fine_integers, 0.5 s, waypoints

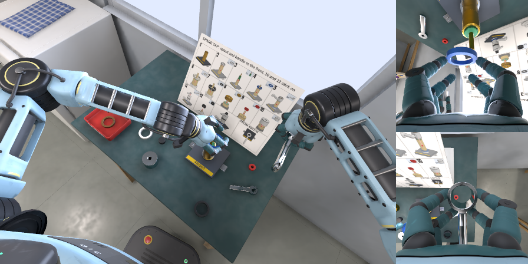R 576 -242 251, 30 -6 -95, -21 -98 0, 40, tips 18 -27 130, 19 29 130, -19 15 129, -19 -13 129. L 506 -47 188, 45 -46 -77, 70 71 -1, 48, tips 18 32 131, 19 -33 131, -19 -20 129, -19 20 129. Base. Camera 193 -96 757, 46 17 -87, 43 -90 5
57576,-24184,25122,30579,-3286,4797,4007,1805,-2737,13019,1857,2890,13046,-1857,1481,12929,-1857,-1322,12877,50642,-4730,18794,9415,22915,-3494,4850,1818,3161,13062,1857,-3309,13099,-1857,-2039,12926,-1857,2029,12942,0,0,0

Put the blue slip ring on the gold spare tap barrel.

57522,-24228,25158,30574,-3285,4755,2564,1871,-65,12038,1957,-1207,10950,-1707,-1153,11503,-1757,982,11674,51944,-3245,11095,8962,23077,-3320,3376,1827,2433,12958,1857,-2084,12900,-1857,-2083,12899,-1857,2091,12926,-15,-12,0
